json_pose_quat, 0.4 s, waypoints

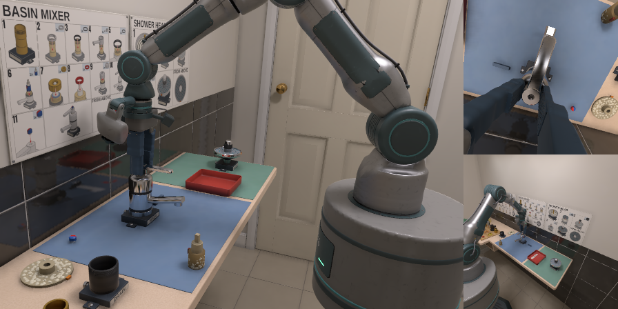R 634 -34 142, 1 0 -100, 25 97 0, 29. Base. Camera 396 845 472, 1 -95 -30, -100 -3 7
{"arm": {"position": [0.634, -0.034, 0.142], "rotation": [0.005, 0.128, 0.992, 0.000], "gripper": 0.029}, "base": [0.000, 0.000, 0.000]}

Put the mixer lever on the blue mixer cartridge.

{"arm": {"position": [0.634, -0.033, 0.141], "rotation": [0.004, 0.128, 0.992, 0.000], "gripper": 0.044}}
